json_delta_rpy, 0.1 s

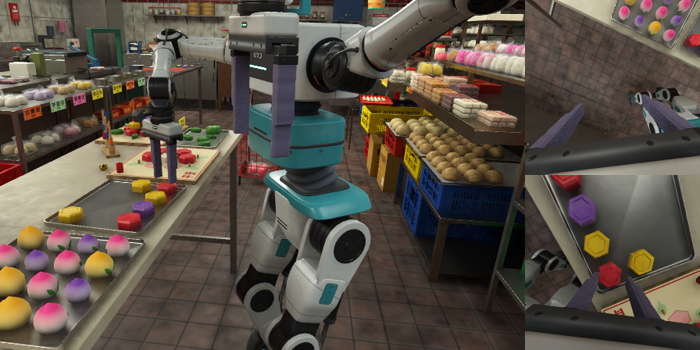R 348 -214 53, 0 -1 -100, 42 -91 1, 59. L 326 408 323, 0 0 -100, 0 -100 0, 128. Base. Camera 562 933 467, -40 -85 -34, -91 41 2

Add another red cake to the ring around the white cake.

{"right": {"position": {"x": -0.1, "y": 1.3, "z": 0.1}}}
